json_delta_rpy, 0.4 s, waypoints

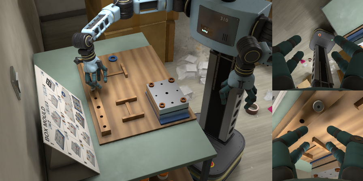R 580 -297 109, -7 21 -98, -95 -31 1, 34, tips 19 -25 131, 19 25 131, -19 25 131, -19 -25 131. L 420 278 247, -1 0 -100, 39 -92 0, 61, tips 19 39 131, 19 -39 131, -19 -38 131, -19 38 131. Base. Camera 1219 568 1037, -52 -51 -68, -68 73 -4

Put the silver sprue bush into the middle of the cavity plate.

{"right": {"position": {"x": 8.7, "y": -26.7, "z": -9.0}, "rotation": {"roll": -0.4, "pitch": -0.2, "yaw": -2.3}, "thumb": {"thumb_x": 0.0, "thumb_y": -0.1, "thumb_z": 0.0}, "index": {"index_x": 0.0, "index_y": -0.5, "index_z": 0.0}, "middle": {"middle_x": 0.0, "middle_y": -0.3, "middle_z": 0.0}, "ring": {"ring_x": 0.0, "ring_y": -0.2, "ring_z": 0.0}}, "left": {"position": {"x": 0.1, "y": 0.1, "z": -0.1}, "ring": {"ring_x": 0.0, "ring_y": 0.1, "ring_z": 0.0}}, "base": {"forward": 0.1, "left": -0.1, "turn_left": 0.0}}
